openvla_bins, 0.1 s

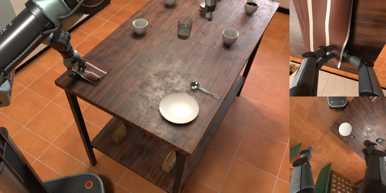R 137 -249 686, 1 65 76, -21 -74 64, 126, tips 0 -75 146, 12 74 147, -12 74 147. L -326 -121 1336, 11 48 87, -46 80 -39, 18, tips 0 18 145, 12 -18 147, -12 -16 147. Camera 951, -1 -65 -76

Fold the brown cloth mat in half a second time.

128 128 128 128 128 128 255 128 128 128 128 128 128 128 128 128 128 129 128 127 129 127 19 128 127 128 128 129 128 128 129 128
